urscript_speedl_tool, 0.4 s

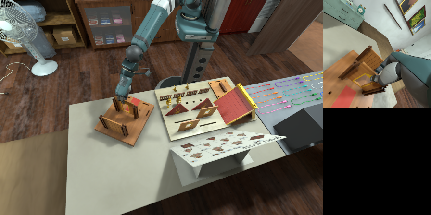R -145 624 439, -10 99 -5, -43 -8 -90, 0, tips 16 39 125, 16 55 126, 7 45 62. Base. Camera 1588, 7 84 54, 100 -8 0

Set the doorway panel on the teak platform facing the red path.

speedl(in_tool([0.006, -0.004, 0.056, 0.00, 0.00, 0.00]), a=5)
rq_move(255)
set_thumb([0.000, 0.000, 0.000])
set_index([0.000, 0.000, 0.000])
set_middle([0.000, 0.000, 0.000])
set_base([0.000, 0.000, 0.000])
